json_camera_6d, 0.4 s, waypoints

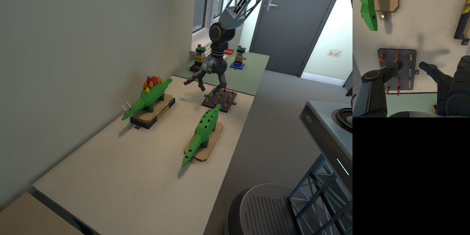R 171 -147 962, -8 77 63, -88 -35 32, 41, tips 0 -33 176, 30 122 160, 0 31 178, -30 121 160. Base. Camera 569, 2 -79 -61
{"arm": {"position": [0.171, -0.147, 0.962], "rotation": [-0.467, 0.528, -0.709, -0.880, -0.353, 0.316], "gripper": 0.041, "thumb": [0.000, -0.033, 0.176], "index": [0.030, 0.122, 0.160], "middle": [0.000, 0.031, 0.178], "ring": [-0.030, 0.121, 0.160]}, "base": [0.000, 0.000, 0.000]}

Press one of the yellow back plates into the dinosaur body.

{"arm": {"position": [0.170, -0.125, 0.990], "rotation": [-0.463, 0.533, -0.708, -0.881, -0.363, 0.303], "gripper": 0.041, "thumb": [0.000, -0.033, 0.176], "index": [0.030, 0.126, 0.156], "middle": [0.000, 0.032, 0.178], "ring": [-0.030, 0.125, 0.157]}, "base": [0.000, 0.000, 0.000]}
